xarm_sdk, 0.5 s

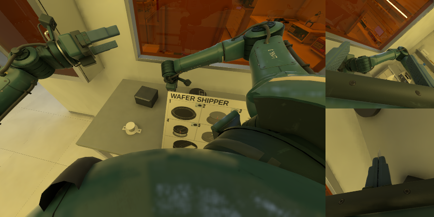R 492 -402 985, 29 -49 -82, -54 62 -57, 0. L 487 -128 1288, -3 -100 9, -84 8 54, 110. Base. Head -34 51. Camera 93 -43 1413, 53 -35 -77, -56 -83 0
right.set_servo_cartesian([492.4, -401.7, 984.6, -145.4, -4.8, -142.3])
right.set_gripper_position(0)
left.set_servo_cartesian([487.5, -127.9, 1288.2, 80.6, -56.9, 6.1])
left.set_gripper_position(850)
base.move(0.0, 0.0, 0.0)
head.move(-33.8, 50.5)

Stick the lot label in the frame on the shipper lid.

right.set_servo_cartesian([450.2, -525.6, 963.7, -152.5, -4.3, -140.1])
right.set_gripper_position(3)
left.set_servo_cartesian([487.4, -127.9, 1287.7, 80.7, -56.9, 5.9])
base.move(-0.2, -0.1, 0.0)
